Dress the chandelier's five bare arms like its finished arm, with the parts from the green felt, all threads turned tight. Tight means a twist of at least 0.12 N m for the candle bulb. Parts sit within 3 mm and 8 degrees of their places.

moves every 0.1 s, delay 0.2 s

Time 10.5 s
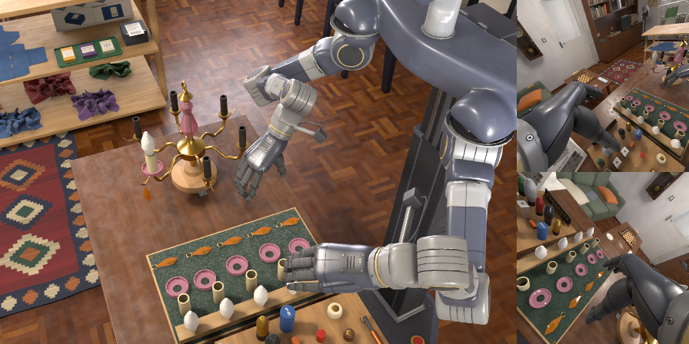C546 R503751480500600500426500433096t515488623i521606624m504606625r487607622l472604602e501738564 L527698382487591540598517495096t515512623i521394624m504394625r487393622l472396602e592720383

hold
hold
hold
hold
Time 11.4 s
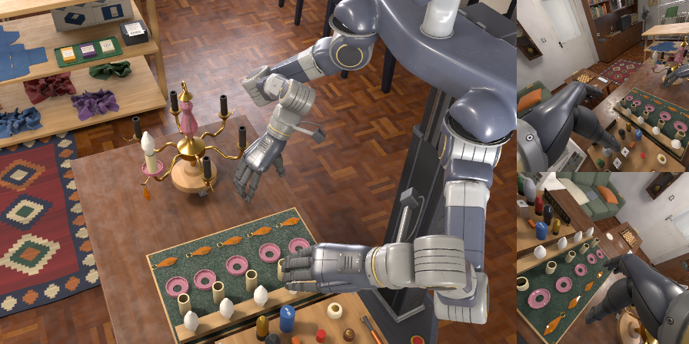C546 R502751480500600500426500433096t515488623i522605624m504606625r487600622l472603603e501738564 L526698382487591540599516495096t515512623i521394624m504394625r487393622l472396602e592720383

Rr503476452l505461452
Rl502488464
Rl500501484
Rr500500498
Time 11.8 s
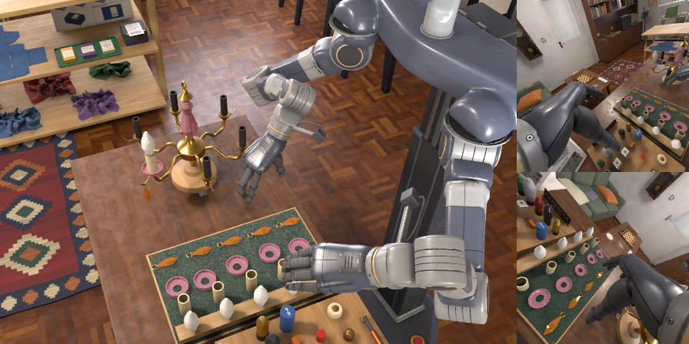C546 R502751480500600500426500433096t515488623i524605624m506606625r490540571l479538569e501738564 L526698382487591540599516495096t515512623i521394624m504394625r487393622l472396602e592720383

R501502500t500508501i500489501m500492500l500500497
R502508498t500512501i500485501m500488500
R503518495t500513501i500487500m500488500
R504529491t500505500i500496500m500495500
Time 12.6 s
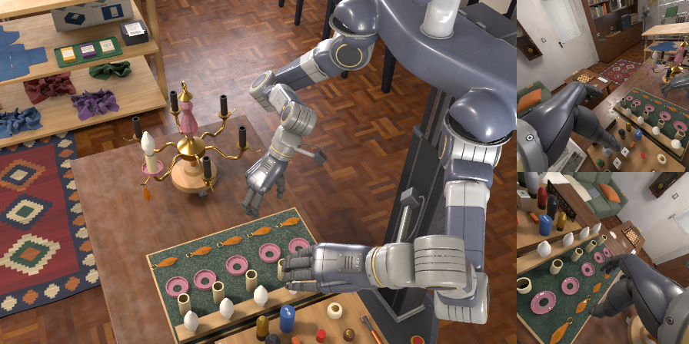C546 R504767474500600501426501433073t515502624i524590625m506592625r490540566l478539560e506743564 L526698382487591540599516495096t515512623i521394624m504394625r487393622l472396602e592720383

R505545487500501501500t500498500i500502500r500500501e512511495
R504542490r500500501l500500501e511510496
R503533493e509507498
R502522498e506504500
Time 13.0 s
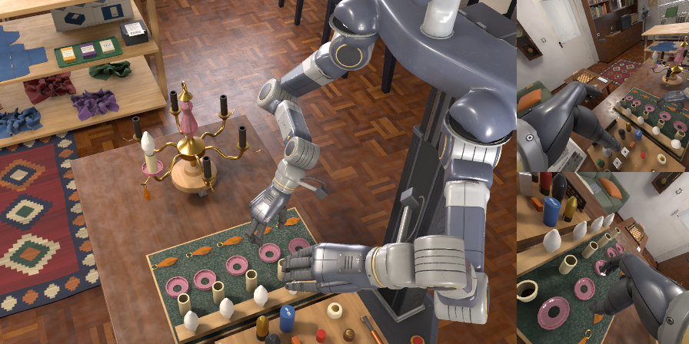C546 R506787468500600501424501435067t515507625i524588625m506589625r490540566l479539559e512748562 L526698382487591540599516495096t515512623i521394624m504394625r487393622l472396602e592720383

R501511501e503502501
R500504501e501501501
hold
hold
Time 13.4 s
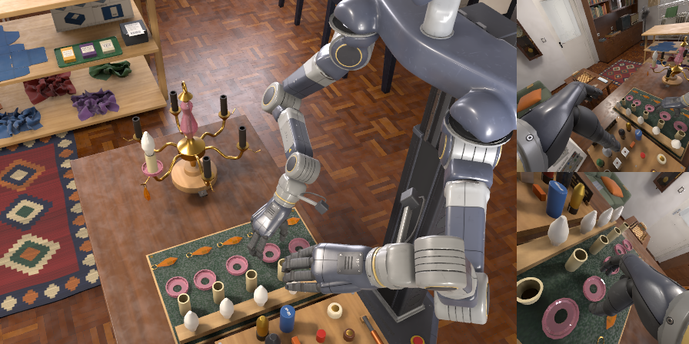C546 R506796467500600501424500435069t515505625i524589625m506589625r490540566l479539559e515750562 L526698382487591540599516495096t515512623i521394624m504394625r487393622l472396602e592720383

hold
R501505501
R501511501t500503500i500496500m500496500
R501513501t500511500i500488500m500488500
R500512501499501500500i500489500
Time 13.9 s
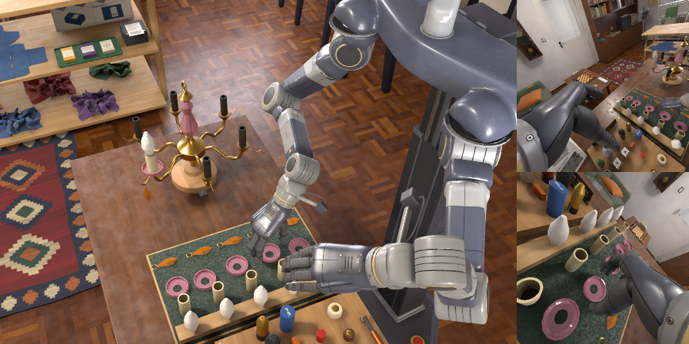C546 R506797466500600500424500435069t515505625i524589625m506589625r490540566l479539559e515751562 L526698382487591540599516495096t515512623i521394624m504394625r487393622l472396602e592720383

R500507501t500502500i500499500m500499500
Rt501506499i500499499m500499499r500500498l500500499
Rt501512499i499496500m500496499r500500497l500500497
Rt501513499i499494500m500494499r500500497l501500497
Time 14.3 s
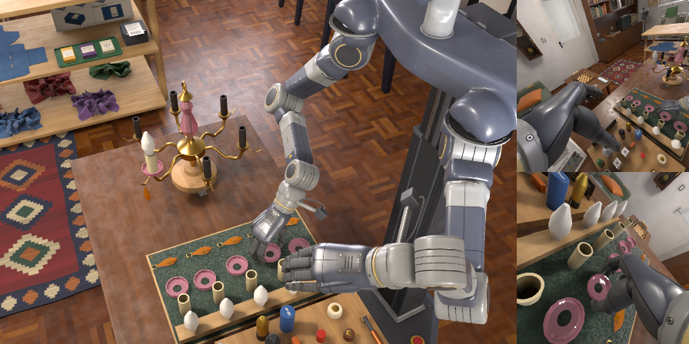C546 R506802466500600500424500435053t515512625i524580625m506580625r490540566l479539559e517752563 L526698382487591540599516495096t515512623i521394624m504394625r487393622l472396602e592720383

Rt500514498i499491499m500491498r500500497
Rm500491499r500500497l501501498
R500499501r500500497l500500498
R500493501t501515498r500500497l500500498
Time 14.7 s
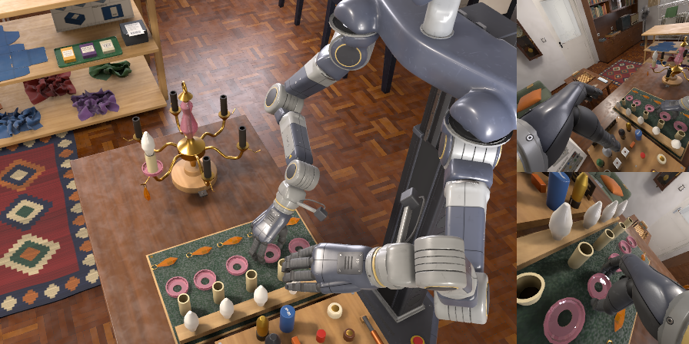C546 R506802466500600500424500435050t515514624i523580625m506580625r490540563l479539557e517752563 L526698382487591540599516495096t515512623i521394624m504394625r487393622l472396602e592720383

R499485502r500500497l500500498
R495473506e490492503
R491462511r500501498l500501498
R486457516
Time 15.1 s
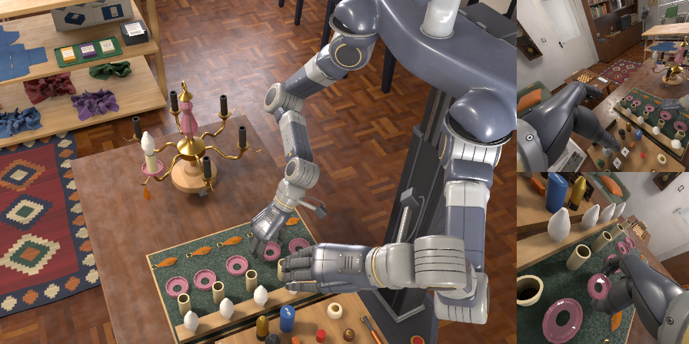C546 R506799466500600500424500435050t515514624i523578625m506579625r490540559l479540554e516751563 L526698382487591540599516495096t515512623i521394624m504394625r487393622l472396602e592720383

R481456520
R478456523r499501499l500501499e485481515
R477457524e485479517
R476459525
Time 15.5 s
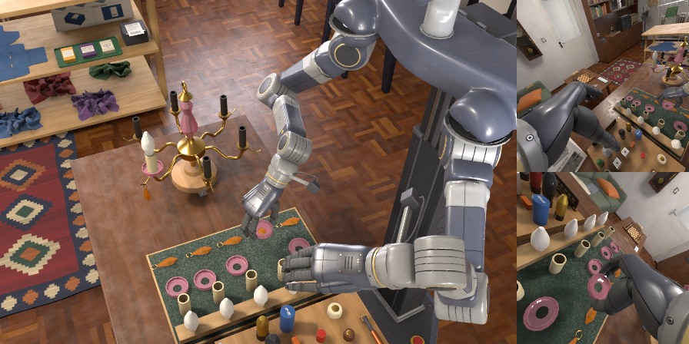C546 R500781473500600499424499435050t515514624i523578625m506579625r491541557l479541552e511746567 L526698382487591540599516495096t515512623i521394624m504394625r487393622l472396602e592720383

R474461526r500502499
R472463528
R471466530
R469471532e501480522
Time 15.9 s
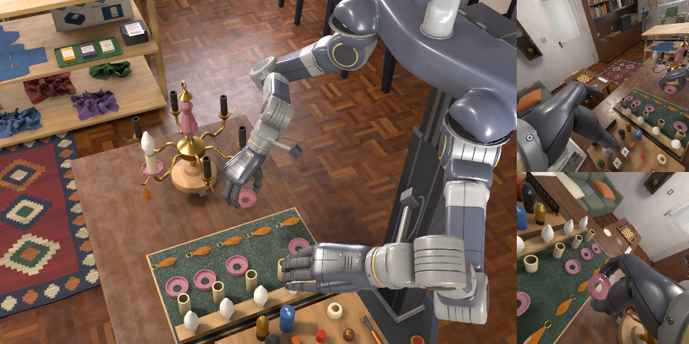C546 R488762483500600499424500435050t515514624i523578625m506579625r490542556l478542551e506737576 L526698382487591540599516495096t515512623i521394624m504394625r487393622l472396602e592720383

R467476533e504481524
R467483532
R470490529
R480499520
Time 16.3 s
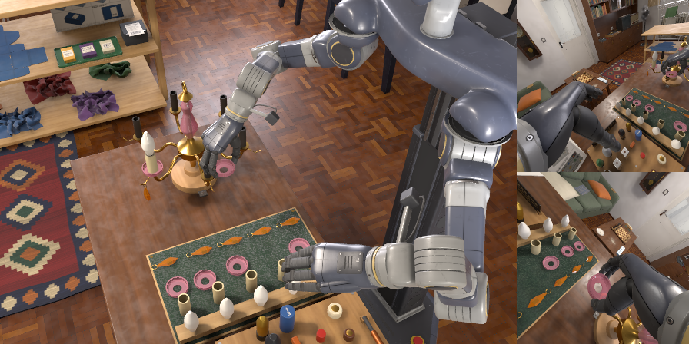C546 R474749497500600500424500435050t515514624i523578625m506579625r490543556l478542551e507728586 L526698382487591540599516495096t515512623i521394624m504394625r487393622l472396602e592720383

R491505511
R498505504
hold
hold
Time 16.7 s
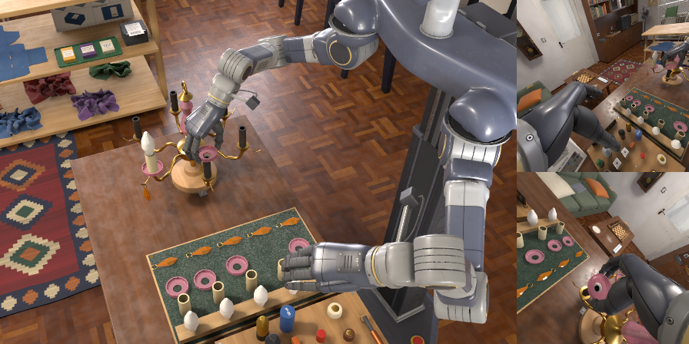C546 R464748506500600499424500435050t515514624i523578625m506579625r490543556l478542551e510728591 L526698383487591540599516495096t515512623i521394624m504394625r487393622l472396602e592720383

hold
R500501500502500501500
R500502500503500501500
R500502500503500501500
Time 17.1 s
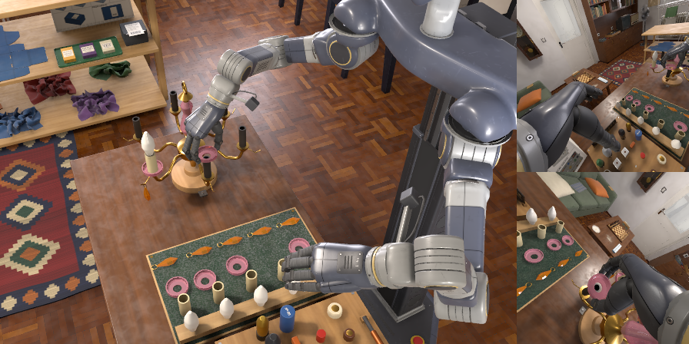C546 R464748506500600500424500435050t515514624i523578625m506579625r490543556l478542551e511728591 L526698383487591540599516495096t515512623i521394624m504394625r487393622l472396602e592720383

R501503500502500501500
R501503500501500501500
R501503501
R501504501
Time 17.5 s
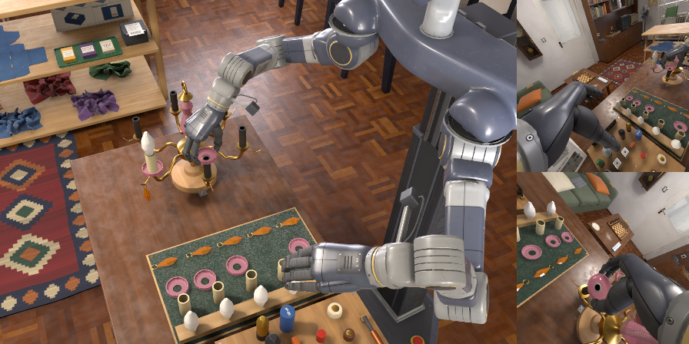C546 R464750506498600504424501435050t515514624i523578625m506579625r490543556l478542551e509727590 L526698382487591540599516495096t515512623i521394624m504394625r487393622l472396602e592720383

R501504501
hold
hold
hold
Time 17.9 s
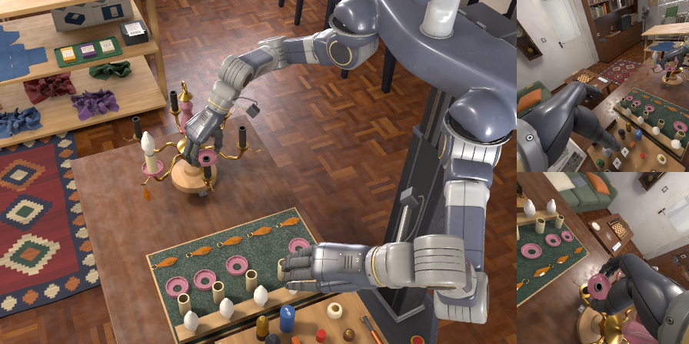C546 R464752506498600504424501435050t515514624i523578625m506579625r490543556l478542551e510728590 L526698383487591540599516495096t515512623i521394624m504394625r487393622l472396602e592720383

R501503500
R501508500
R501515501
R501520501e508508501
R501523501
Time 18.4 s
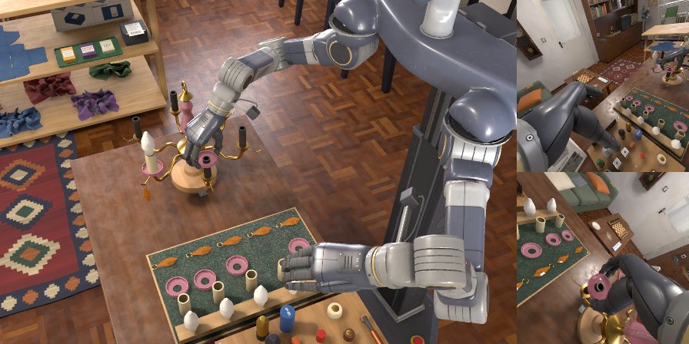C546 R464754506498600504424501435050t515514624i523578625m506579625r490543556l478542551e511729590 L526698383487591540599516495096t515512623i521394624m504394625r487393622l472396602e592720383

R501522501t500511499i500495500m500494499
R501517500t500504500i500498500m500498500
R501510500t500499500i500501500m500501500
R501504501t500498500i500502500m500502500
